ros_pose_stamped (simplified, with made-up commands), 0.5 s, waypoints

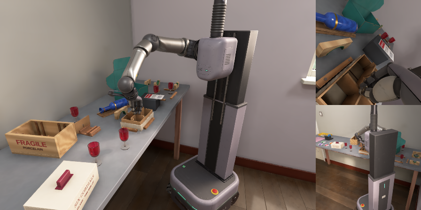R 489 -120 72, 1 -1 -100, -83 -56 0, 0, tips 13 35 104, 17 43 105, 4 39 103, -11 42 102. Base. Camera 886 632 468, -54 -75 -39, -81 59 0
pose: {position: {x: 0.4894, y: -0.1201, z: 0.0718}, orientation: {x: 0.882, y: -0.471, z: 0.009, w: 0.003}}
gripper: {position: 0.0000}
thumb: {thumb_x: 0.0125, thumb_y: 0.0347, thumb_z: 0.1043}
index: {index_x: 0.0173, index_y: 0.0435, index_z: 0.1054}
middle: {middle_x: 0.0035, middle_y: 0.0392, middle_z: 0.1032}
ring: {ring_x: -0.0108, ring_y: 0.0419, ring_z: 0.1022}
base: {forward: 0.0000, left: 0.0000, turn_left: 0.000}

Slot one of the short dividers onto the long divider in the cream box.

pose: {position: {x: 0.5003, y: -0.1244, z: 0.1017}, orientation: {x: 0.898, y: -0.439, z: 0.011, w: 0.012}}
thumb: {thumb_x: 0.0127, thumb_y: 0.0369, thumb_z: 0.1035}
index: {index_x: 0.0180, index_y: 0.0416, index_z: 0.1053}
middle: {middle_x: 0.0036, middle_y: 0.0408, middle_z: 0.1053}
base: {forward: 0.0000, left: -0.0001, turn_left: 0.000}
